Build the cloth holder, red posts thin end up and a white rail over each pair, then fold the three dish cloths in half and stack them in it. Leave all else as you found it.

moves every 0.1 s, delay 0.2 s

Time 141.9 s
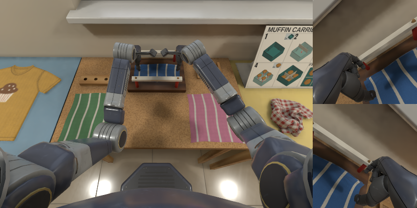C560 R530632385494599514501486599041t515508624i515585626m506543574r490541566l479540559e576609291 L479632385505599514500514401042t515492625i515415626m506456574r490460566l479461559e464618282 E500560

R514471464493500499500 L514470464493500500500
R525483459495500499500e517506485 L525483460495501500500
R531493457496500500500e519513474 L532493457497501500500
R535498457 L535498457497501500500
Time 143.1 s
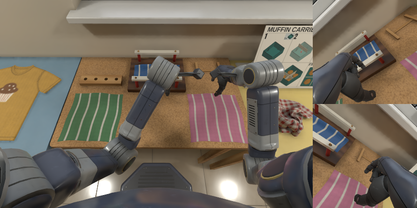C560 R568623336495600501502499600041t515508624i515585626m506543574r490540566l479539560e583625254 L518624337505600501498501400042t515492625i515415626m506456574r490460566l479461559e473623268 E500560

R544518474 L543518476
R544518475 L542518476
R541519477 L541519477
R535521479 L536520480e512496492
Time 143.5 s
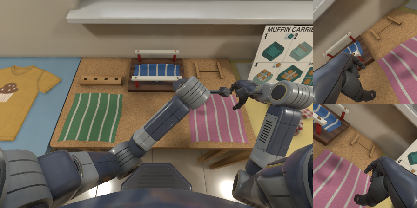C560 R588631325494600500503500600041t515508624i515585626m506543574r490540566l479539560e573629243 L538631326505600500497500400042t515492625i515415626m506456574r490460566l479461559e478622265 E500560

R522521486 L521520487
R508517494 L508518494
R501510498 L500511498
hold
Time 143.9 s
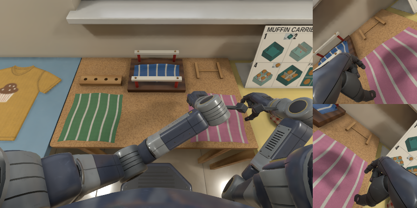C560 R598641319494600500503500600041t515508624i515585626m506543574r490540566l479539560e566630241 L548641321505600500497500400042t515492625i515415626m506456574r490460566l479461559e480622263 E500560

L499499500
R499499499
hold
hold
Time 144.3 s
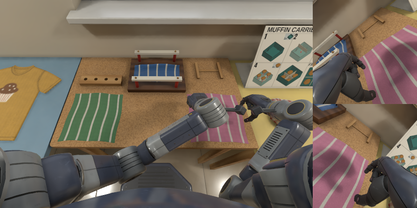C560 R599641319495600500503500600041t515508624i515585626m506543574r490540566l479539560e565631240 L548642321505600500497500400042t515492625i515415626m506456574r490460566l479461559e480622262 E500560

R498499500
R497499500 L500499500
hold
R499499499
hold
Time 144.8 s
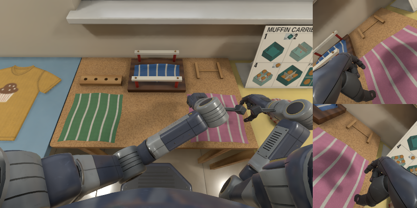C560 R598641319495600500503500600041t515508624i515585626m506543574r490540566l479539560e565631241 L548641321505600500497500400042t515492625i515415626m506456574r490460566l479461559e480622262 E500560

hold
R499510498 L499510498
R499520497 L499521497
R499522497 L499523497
R500518498 L499518497
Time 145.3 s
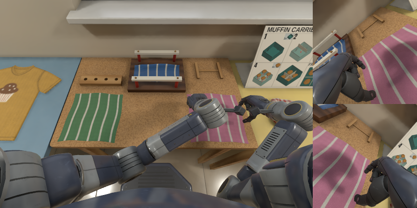C560 R598646319494600500503500600041t515508624i515585626m506543574r490540566l479539560e561631240 L548646320505600499497500400042t515492625i515415626m506456574r490460566l479461559e479623262 E500560

R500513498 L499513498
R500508499 L500508499
R499504499
Lt500496500i500504500
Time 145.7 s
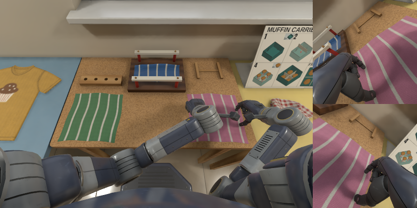C560 R598652318495600500503500600041t515508624i515585626m506543574r490540566l479539560e557631240 L549652320505600500497500400042t515492625i515415626m506456574r490460566l479461559e477624260 E500560

Ri500501500 Lt500490499i500510499m500500497r500500498l500500498
R499502500499500500500t500503500i500498500 Lt501484499i501516499r500500497l501500497
Rt501509500i501493500m500500498r500500498l500500498 Lt501484499i501515499m500500497
Rt501512499i501489499m500500497r500500497l501500497 Lm500500497r500500497l501499498
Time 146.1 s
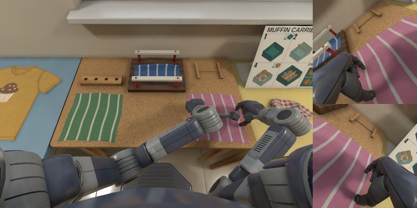C560 R599652319495600500503500600041t515508624i515585626m506543574r490540566l479539560e557631240 L549652320505600500497500400034t515488624i515422625m506456572r490460564l479461558e477624261 E500560

Rt501509499i501490499m500500497 Lm500500497r500500497l500500498
Rt501511499i501487499m500500497r500500497l501501497 L499503500500500500500t501488498i501506499m500500497l500500498
R499503499t500514498i501483498m500500497r500500497 Lt501483497i501511498m500500497r500500497l500500498
Rt500513498i501483498m500500497r500500497l500500498 Lt501482497i501511498m500500497l500499498
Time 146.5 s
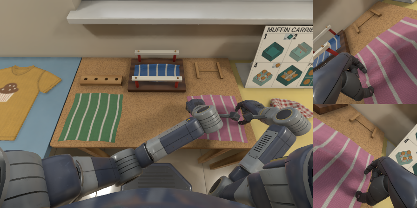C560 R599652319495600500503500600029t516518624i515580625m506543571r490540563l479539556e557631240 L549652320505600499497499400023t515482624i516431625m506456568r490460561l479460555e477624261 E500560

R500502498t500512498i501483497m500500497r500500497l500500498 L498502500t501485497i501510497m500500497r500499497l500499498
R500501498t501509499i502485498m500500497l500500498 Lt501488497i501507498m500500497l500499498
Rt500507499i501488498m500500497r500501497l500501498 Lt500491498i500506499m500499498
R499500498t500506499i501491498m500500497l500501498 Lt500494499r500499499l500499499
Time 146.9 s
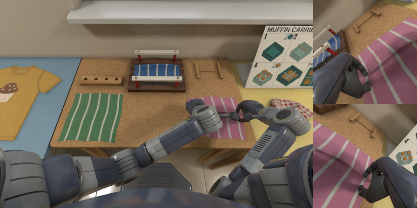C560 R599652319495600500503500600009t516531622i516566623m506543567r490540560l479540554e557631240 L549653320505600499497499400002t516467622i517442622m506456565r490459558l478459553e477624261 E500560

Rt500506499i500492498m500501498 Lt500494499i500505499m500499499
Rt501506499i501493498m500501498r499501499l500501499 L499500499t501493499i501506499r499499499
Rm500501499l500501499 Lt501492498i501507498r499499499
Rt501506499i501494499m500501499r500501499 Li501507498
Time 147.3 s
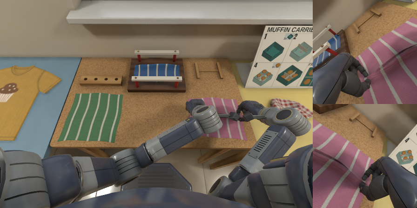C560 R599652318495600500503501600000t516538621i517557622m506544563r490541557l478541552e557631240 L549652320505600500497500400000t516463622i517444623m507455562r490458556l478458551e477624261 E500560

Rr500501499 Lt501492498i501508498r500499499
Rt500507498i500493498r500502499
Rt500508498i501492498 Lt500491498
Li501509497
Ri501491498 Lt501490497
R499500499t501509497 L499501499t501490497i502510497
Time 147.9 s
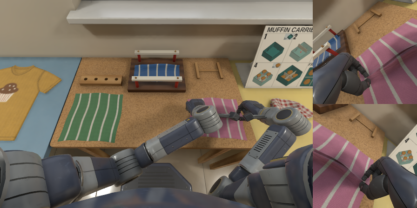C560 R599652319495600500503500600000t516538623i516556623m506545562r490543556l478542551e557631240 L549652320505600500497500400000t516462623i516446624m507455562r490457556l478458551e477624261 E500560

Rt501510497i502490497
Lt501489496
Lt501488496i502510496
Rt500511496i501489496
R499500499
L499501499
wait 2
R499499499 L499499499
R499496499 L499496499
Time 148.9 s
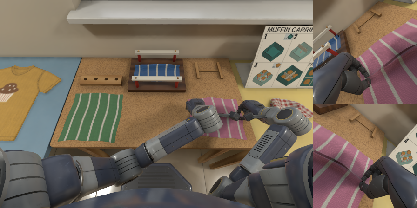C560 R599652319495600500503500600000t515539623i516556624m506545562r490543556l478542551e557631240 L549652320505600500497500400000t517462623i518446624m507455562r490457556l478458551e477624261 E500560

R499489499t501510497 L499490499i500510496
R499482500 L499482500
R498471502e524498500 L499470502
R495461504501500500500i502489496e533496501 L497461504
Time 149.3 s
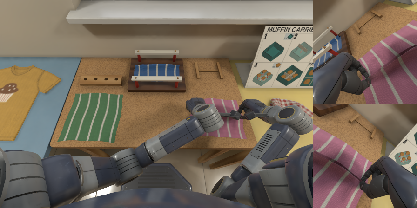C560 R598648319495600500503501600000t515541622i516555624m506545562r490543556l478542551e560631240 L549648320505600499497500400000t516462623i517446624m507455562r490457556l478458551e478623261 E500560

R486457506502500500500t501509497 L487457505502500500500
R475458508503500500500 L476458507503499500500
R466461509504500500500 L466461508504499500500
R460465509504499500500i502488496 L459465509504499500500
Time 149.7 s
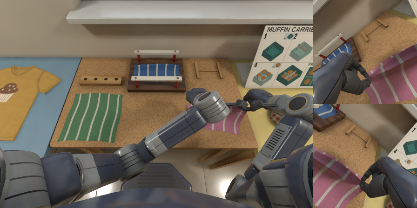C560 R594632321495600502503499600000t515541622i517555624m506545562r490543556l478542551e570630241 L545632322505600501497502400000t516462623i517446624m507455562r490457556l478458551e480621264 E500560

R454473510503499500500 L454473509
R450480511 L451481509502500500500
R448488511501500501500t501511496i502488495e510496518 L448489510
R446494511e507496519 L446495510
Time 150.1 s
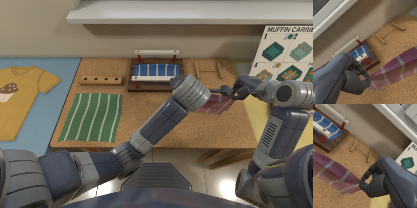C560 R576619326495600506502494600000t516541623i517555624m506545562r490543556l478542551e577628246 L527619327506600506498506400000t516462623i517446624m507455562r490457556l478458551e477622266 E500560

R446496510e505495524 L446497509500499501500
R446497510500499500500e504492531 L446497509
R446497512e503491537 L447497511500499500500
R448497514e499488541 L449497514
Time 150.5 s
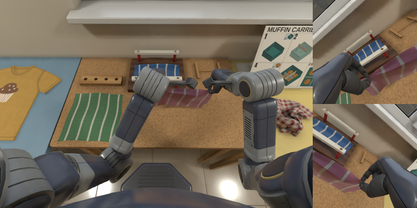C560 R553616331495600507502493600000t516541623i517555624m506545562r490543556l478542551e581626256 L503616331505600507499507400000t516462623i517446624m507455562r490457556l478458551e468626264 E500560

R456498522e497485541 L456499522
R466499532e495484538 L467500531
R481501539e497485530 L481500538
R492502541e499486523 L492501541
